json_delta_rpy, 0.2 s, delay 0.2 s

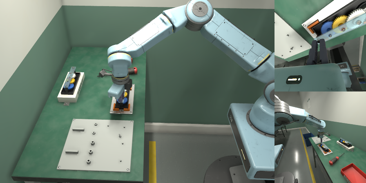R 652 -65 62, 0 1 -100, -31 -95 -1, 7. Base. Camera 555 698 741, 3 -76 -65, -100 -4 0

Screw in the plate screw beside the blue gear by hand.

{"arm": {"position": {"x": -0.9, "y": 1.0, "z": 0.9}, "rotation": {"roll": 0.3, "pitch": 0.0, "yaw": -22.0}, "grip": 0.01}}
